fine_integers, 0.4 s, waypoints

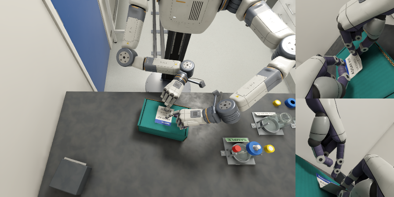R 562 -23 931, 66 -33 -68, 66 -18 73, 0, tips 15 41 123, 17 50 125, 6 45 63, -10 43 56, -22 42 51. L 622 46 923, 17 -24 -96, 2 97 -24, 0, tips 33 -78 94, 29 -110 121, 5 -40 64, -10 -38 59, -22 -37 55. Base. Camera 892 -65 1638, -46 -7 -89, -18 98 1
56175,-2275,93074,19278,13802,4831,0,1505,4077,12328,1728,4990,12492,634,4493,6316,-1035,4293,5574,-2199,4173,5124,62176,4554,92264,-89,29441,-3548,0,3292,-7817,9422,2866,-11023,12141,532,-4038,6410,-987,-3775,5887,-2225,-3749,5464,0,0,0

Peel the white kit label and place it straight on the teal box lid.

56204,-2260,93135,19277,13789,4844,0,2350,5819,11627,2053,3093,11588,633,4496,6308,-1069,4244,5594,-2141,4103,5150,62164,4615,92292,-198,29422,-3555,0,3244,-7809,9481,2871,-11011,12147,534,-4040,6400,-996,-3755,5856,-2201,-3679,5529,-69,-13,1
